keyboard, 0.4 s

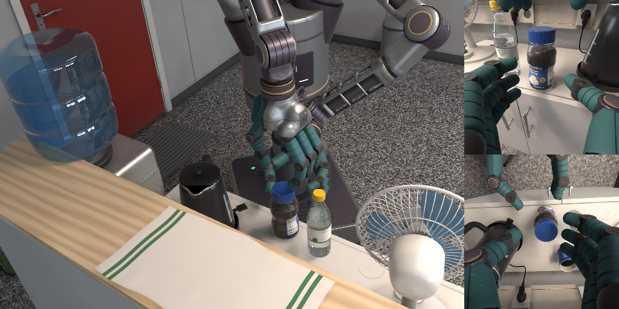R 46 843 1053, 0 100 1, 78 1 -63, 86, tips 0 -59 232, 37 55 234, 0 55 234, -37 55 234. L 72 989 1118, -32 15 -93, -95 0 32, 96, tips 0 64 232, 37 -61 235, 0 -61 235, -37 -61 235. Camera 1870, -7 60 80, 99 11 0

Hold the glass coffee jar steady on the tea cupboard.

L> a9 f2 s30 x1
